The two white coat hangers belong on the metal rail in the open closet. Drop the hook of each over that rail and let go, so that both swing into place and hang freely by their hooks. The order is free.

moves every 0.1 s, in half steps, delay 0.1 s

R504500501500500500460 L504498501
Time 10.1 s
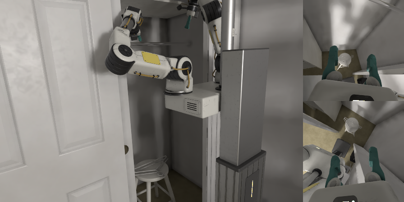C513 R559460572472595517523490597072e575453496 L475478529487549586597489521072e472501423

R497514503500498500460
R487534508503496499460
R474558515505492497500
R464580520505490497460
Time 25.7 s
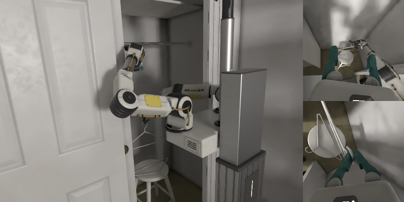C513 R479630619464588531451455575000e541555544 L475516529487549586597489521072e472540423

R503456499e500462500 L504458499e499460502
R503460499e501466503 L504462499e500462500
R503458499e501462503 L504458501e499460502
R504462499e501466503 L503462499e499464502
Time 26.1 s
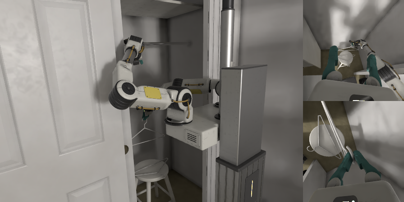C513 R479621619465588531451455575000e541547544 L475508529487549586597489521072e472532423

R504462499e500468500 L504462499e500464500
R503462499e500466500 L504462499e500462500
R503460499e501464503 L504460499e499462502
R503462499e501466503 L503462499e497464501
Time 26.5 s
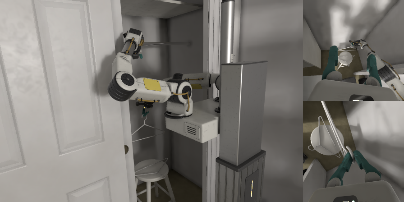C513 R479614619465588531451455575000e541539544 L475501529487549586597489521072e472524423

R504458501e501462503 L504458499e497460501
R503454499e501458503 L504456499e500456500
R503456499e501460503 L504458499e500458500
R504466499e501468503 L504466499e501464498
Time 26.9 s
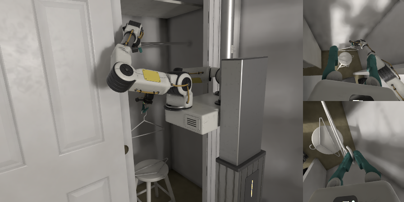C513 R479605619465588531451455575000e541531544 L475492529487549586597489521072e472516423

R504474499e503476503 L504474499e501472498
R503484499 L503484499e501484496
Le501494498
R504496501
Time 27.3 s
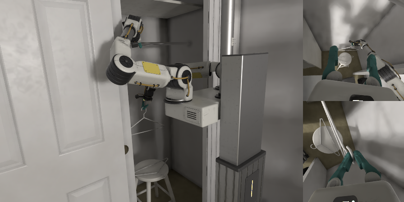C513 R479600619465588531451455575000e542525545 L475487529487549586597489521072e472510422

hold
hold
hold
R511484499499508504500
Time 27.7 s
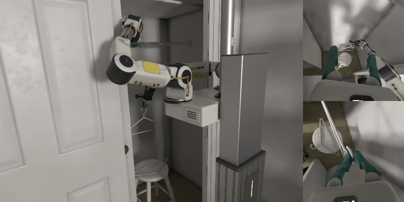C513 R479600619465588531451455575000e542525545 L475487529487549586597489521072e473510422

R517468499495518509500 L504498499
R525452500491526514500
R532446499491530516500
R535442502491532516500
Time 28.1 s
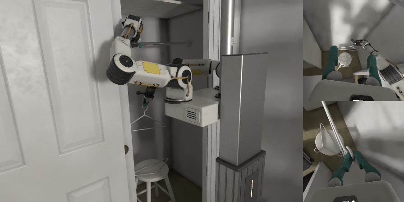C513 R483593620462587532466454582000e540518542 L475487529487549586597489521072e473510422

R533442502491534516500
R533442502491534516500
R533442502491534516500
R534440504490534518500
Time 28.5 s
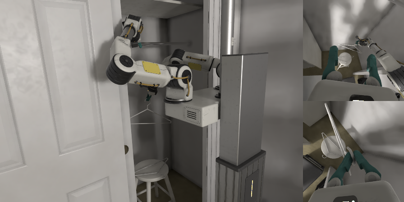C513 R489582620460584537492457590000e541505538 L475487529487549586597489521072e473510422

R533440502490534518500
R535440502488534517500
R535442502489534515500
R532442504491534516500
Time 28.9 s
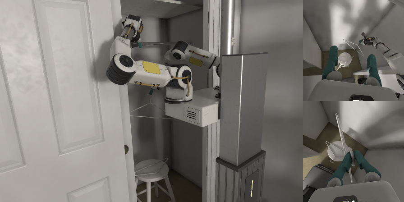C513 R496570620459582540520465591000e543494534 L475487529487549586597489521072e473510422

R532442504491534516500
R532442504490534518500
R534442504490532518500
R534440504491532516500
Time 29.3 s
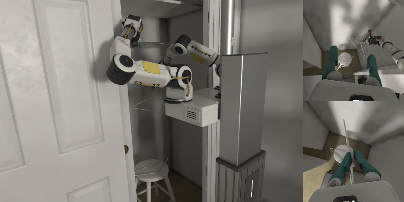C513 R502558621459579545545475585000e546487530 L475487529487549586597489521072e473510422

R535440502491534516500
R532432504492534518500
R532422504494532519500
R528408505496530520500
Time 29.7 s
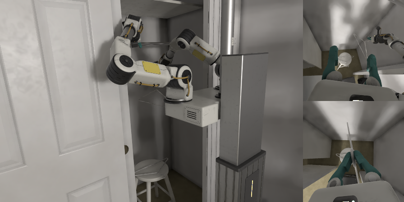C513 R509545622460577550567487573000e550480525 L475487529487549586597489521072e473510422

R525398506500526521500
R521392507504520520500
R515388507509516519500
R508386507512512516500
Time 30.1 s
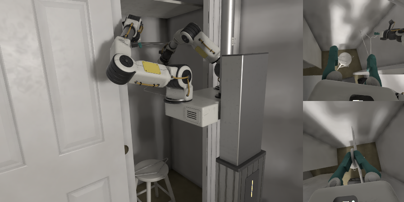C513 R513523623459571558580498560000e555473519 L475487529487549586597489521072e472510422

R504388508514508515500
R500388506515504513500
R500386506517500514500
R500388506517500512500
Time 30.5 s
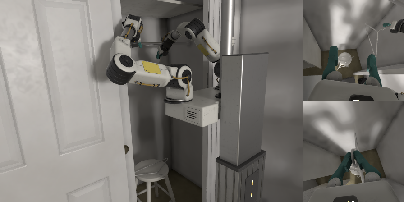C513 R513500624455560566583500556000e559469515 L475487529487549586597489521072e473510422

R498390508519500512500
R498390508519500512500
R498394506517498512500
R499414504513500510500
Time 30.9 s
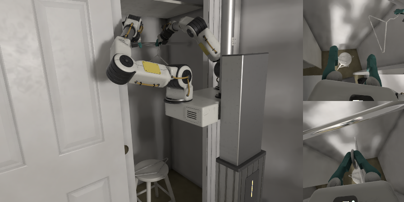C513 R512477626451548573583500556000e562467514 L475487529487549586597489521072e473510422

R501438503510500507500
R502468501507500504500
R504488501
hold
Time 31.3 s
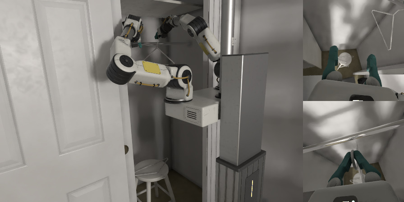C513 R512467626449541576583500556000e562467515 L475487529487549586597489521072e473510422

hold
hold
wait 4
R493498515501500503500
R482498530
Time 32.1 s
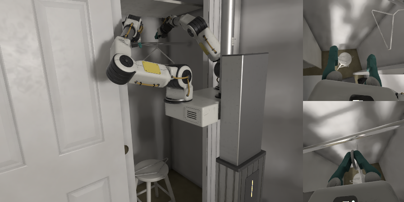C513 R512467626449541576583500556000e562467515 L475487529487549586597489521072e473510422

R476498543503500503500
R473500546505498504500
R474500544505498504500
R474496542505500504500
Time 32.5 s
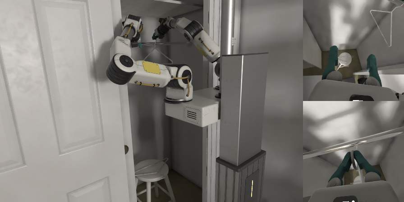C513 R507467634448539576583500556000e559471524 L475487529487549586597489521072e473510422

R474496542505500504500
R474500542505498504500
R480504536
R487508529
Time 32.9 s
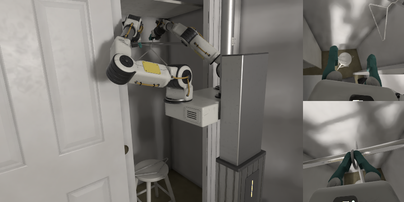C513 R500467643447536577582500557000e556478536 L475487529487548586597489521072e473510422

R489508522501500503500
R493508515501500503520
R498504508
hold
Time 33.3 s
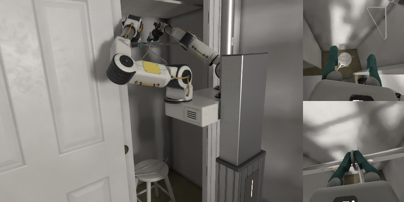C513 R497469648446535577582501557000e557482543 L475487529487549586597489521072e473510422

hold
hold
hold
hold
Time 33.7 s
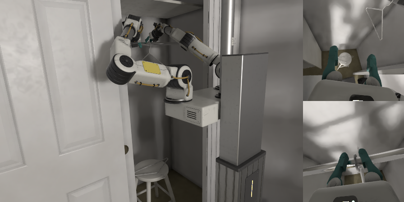C513 R497469649446534577582501557026e557483544 L475487529487549586597489521072e473510422

hold
hold
hold
hold
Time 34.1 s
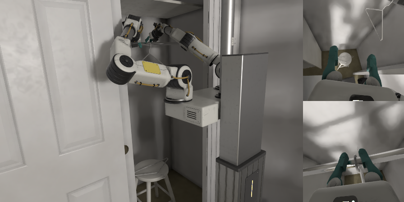C513 R497469649446534577582501557026e557483544 L475487529487549586597489521072e473510422

hold
R519488479
R530482457501502498500
R532484430495502494500
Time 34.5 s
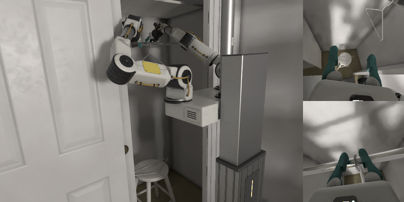C513 R498469648446534577582500557026e556481542 L475487529487549586597489521072e473510422

R523496413488500490500
R499518403479500485500
R476540402471500480500
R463552405467500477500
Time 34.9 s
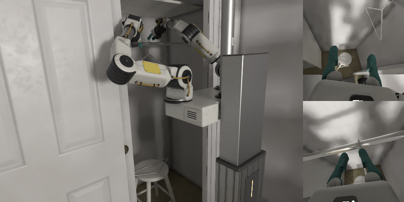C513 R501468631449543574582500557026e556473525 L475487528487549586597489521072e473510422

R461560402468498475500
R467564406475494473500
R472572409479490473500
R475582419486484472500
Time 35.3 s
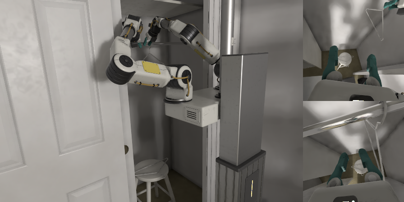C513 R492481612457565562581498559026e552475516 L475487529487549586597489521072e472510423

R480592431492476472500
R484596443498470474500 L504498501
R489594455503468478500
R494594460507468479500
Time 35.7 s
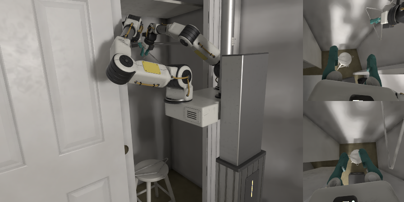C513 R487499597461576552569487571026e550477507 L475487529487549586597489521072e472509423

R494594460507468477500e501502475
R494592460507468477500e500502481
R494592460507466479500e497508484
R497596463507466479500e494512486
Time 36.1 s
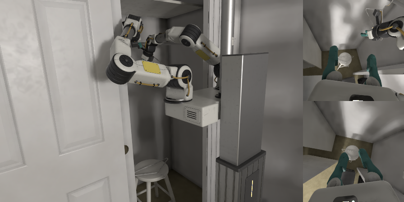C513 R485519589462580547548474584026e550478501 L475487529487549586597489521072e472509423

R497598463507468479500e491514489
R499600464508468480500
R503604463508468480500
R509608465507468479500
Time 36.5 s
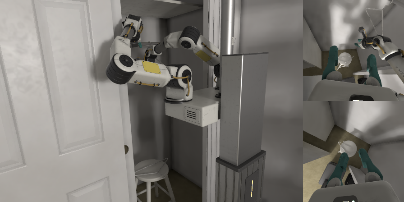C513 R483540582464583542522463590026e549481499 L475487529487549586597489521072e472509423

R511610470506470481500
R515610473505472483500
R518608474505474485500
R522608477505476485500
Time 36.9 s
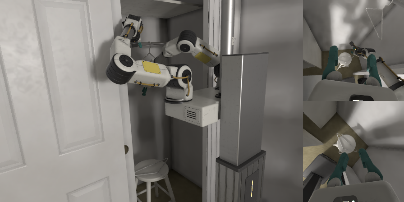C513 R484564575468586539496458591026e545485499 L475487529487549586597489521072e472509423

R527608481504478487500
R531608482504480489500
R532606485505482489500
R535608488505484489500
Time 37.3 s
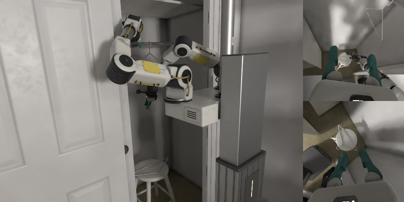C513 R489587571470588537477456587026e541491505 L475487529487549586597489521072e472509423

R541610490503486490500
R544606493500488492500e505524638
R544602495502488494500e512540638
R541600496501488496500e510562608
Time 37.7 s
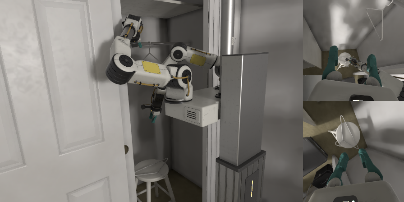C513 R497611569474589536464456583026e539497524 L475487529487548586597489521072e472509423

R542600494501488496492e506576575
R544602495501490496500e506582556
R545604495502490494500e506588542
R547602498502490494500
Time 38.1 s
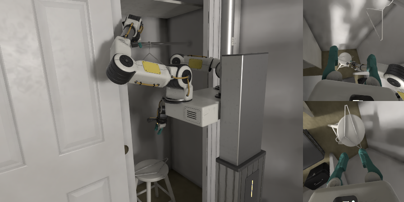C513 R505633568475590536456456579024e541512541 L475487529487549586597489521072e473509422

R547600498501490496500
R536578499501492498500
R526556498501494498500
R515528498
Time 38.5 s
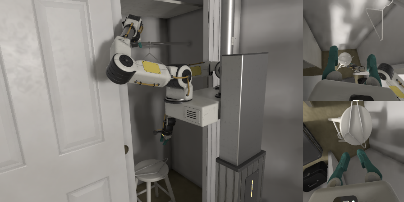C513 R513653568476590535450457575018e543530546 L475487529487549586597489521072e472509422

hold
hold
hold
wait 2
R500498500
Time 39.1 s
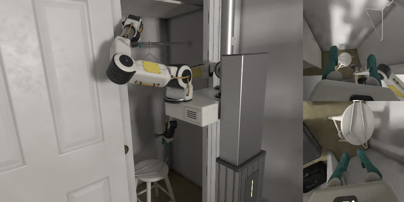C513 R515657568476590535449457575018e544533546 L475487529487549586597489521072e472509422

hold
hold
R502498501
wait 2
R502500501 L504500499
R502508501e499508497 L504508499e499512502
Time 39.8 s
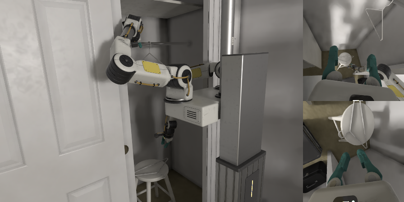C513 R515657568476590535449457575018e543533546 L475487529487549586597489521072e472509422

R503518499e499518497 L503518499e499522502
R503528499e498528499 L503526499e499532502
R502536501e500538500 L504534499e499538502
R502546501e500546500 L504546499e500546500
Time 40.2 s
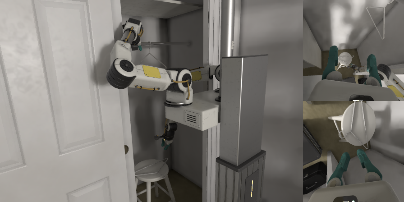C513 R515662568476590535449457575018e543537546 L475492529487549586597489521072e472513423

R502552501e501554498 L504554499e499552497
R503552499e501554498 L504552499e499550497
R503544499e501546498 L503544499e500544500
R503538499e500540500 L504538499e500540500
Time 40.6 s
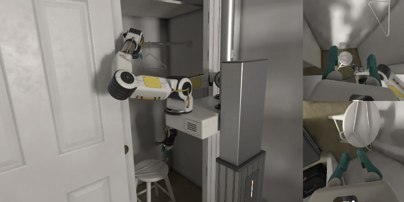C513 R515673568476590535449457575018e543548546 L475502529487548586597489521072e472524422

R502538501e500540500 L504538499e500540500
R502538501e500540500 L504538499e499540502
R502538501e500538500 L502538501e499540502
R501540498e500540500 L502538501e499542502
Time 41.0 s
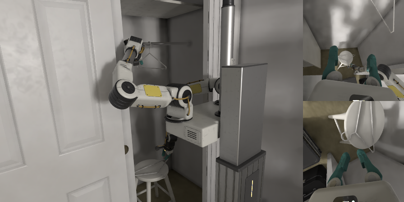C513 R515681568476590535449457575018e543556546 L475511529487549586597489521072e472532422

R503542499e500544500 L504542499e500544500
R502540501e500542500 L504540499e500544500
R502540501e500542500 L504540499e500544500
R502542501e498544499 L504542499e500544500
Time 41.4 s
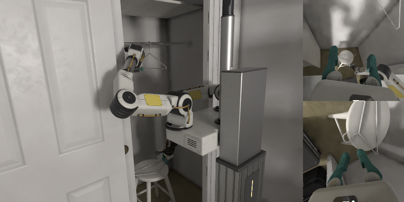C513 R515690568476590535449457575018e543565546 L475520529487548586597489521072e472541422

R503546499e501548498 L503546499e500548500
R500542500e501544498 L503540499e500542500
R501536498e500538500 L504536499e500538500
R503534499e500536500 L504536499e500538500
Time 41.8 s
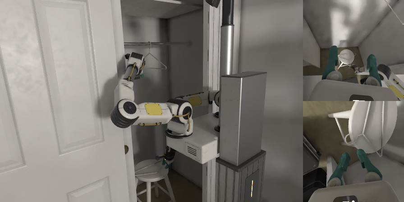C513 R515699568476590535449457575018e543575546 L475529529487549586597489521072e472550422

R502534501e500536500 L504534499e500538500
R502538501e500540500 L503536499e500540500
R502538501e500540500 L502538501e499540502
R502538501e500540500 L502538501e500540500
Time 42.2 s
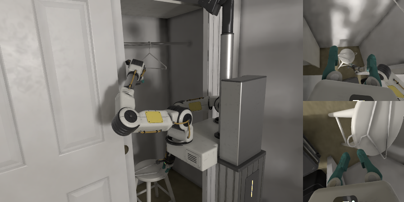C513 R515707568476590535449457575018e543583546 L475537529487549586597489521072e472558422

R500536500e498538499 L504536499e499538502
R501530498e497530501 L504528499e499536504
R503520499e499522502 L504520499e499526504
R502508501e498512499
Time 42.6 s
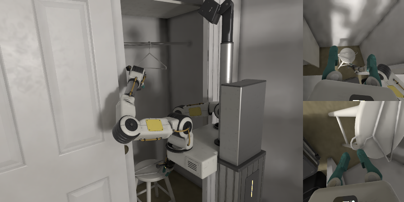C513 R515714568476590535449457575018e543590546 L475544529487549586597489521072e472566423

Re500504500
hold
hold
hold
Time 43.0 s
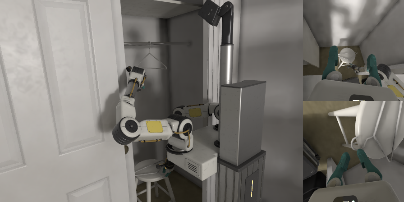C513 R515715568476590535449457575018e543591546 L475545529487549586597489521072e472568423

R499516502
R496532505
R495538509499498497500
R495534509
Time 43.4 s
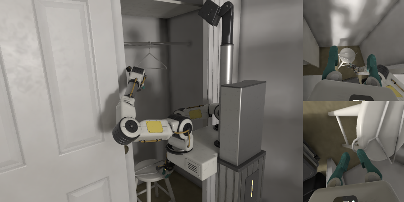C513 R514719569476591535449458575018e544595545 L475545529487549586597489521072e472568423

R495528509
R497524510
R495520509
R496518505
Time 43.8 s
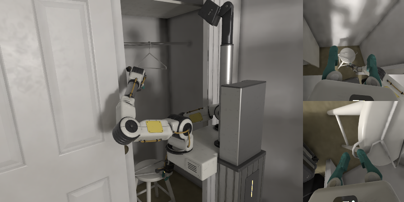C513 R513726571477591534448458575018e544602543 L475545529487549586597489521072e472568423

R497510503
hold
hold
R502498501502500501482
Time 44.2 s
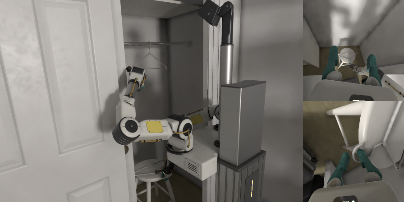C513 R512728571477591534448458574018e545606541 L475545529487549586597489521072e472568423

hold
hold
hold
hold
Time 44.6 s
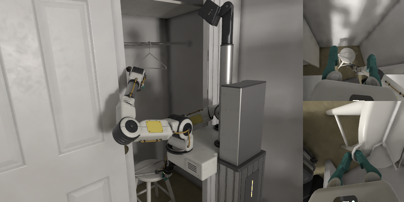C513 R512728571477591535448458574000e545606541 L475545529487549586597489521072e472568423

hold
R502496501
R499484502
R499470504
R496460505497500501500
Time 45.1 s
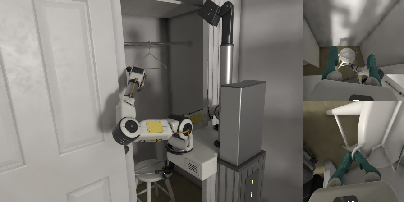C513 R512726572476591535448458574000e544605541 L475545529487549586597489521072e472568423

R495454509
R495446511
R492438512499500502500
R488430517
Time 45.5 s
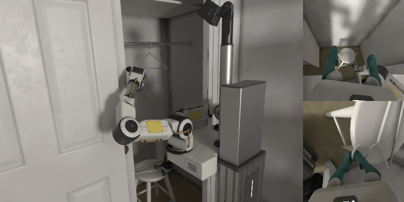C513 R511717573476591534448458574000e543595545 L475545529487549586597489521072e472568423

R485424522497500501500
R480420531497500503500
R473416540497498503500
R469420547497498503500
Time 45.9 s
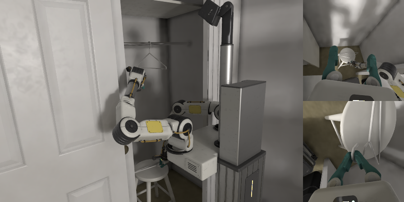C513 R508702578474591533449458575000e543580548 L475545529487548586597489521072e472568423

R462426553497500503500
R456434560497500503500
R454440565497498503500
R454450567497498503500
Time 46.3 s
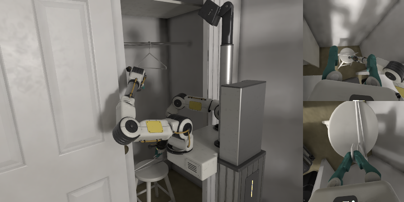C513 R500686589472591531449459576000e543571546 L475545529487549586597489521072e472568423

R451460569499500504500
R454472567499500504500
R455476564
R461476557499500504500
